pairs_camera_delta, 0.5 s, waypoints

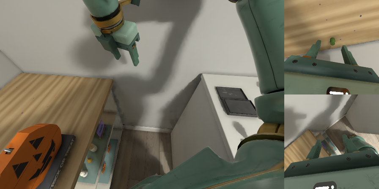R -53 -121 369, 16 37 92, 87 39 -31, 64. L -732 256 207, -6 61 79, -54 65 -54, 63. Base. Camera 457, 0 -63 -78

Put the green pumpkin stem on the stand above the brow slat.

R: position x=+0 y=+0 z=+0 | L: position x=-39 y=+19 z=+35 rotation rx=+0.0 ry=-11.5 rz=-18.7
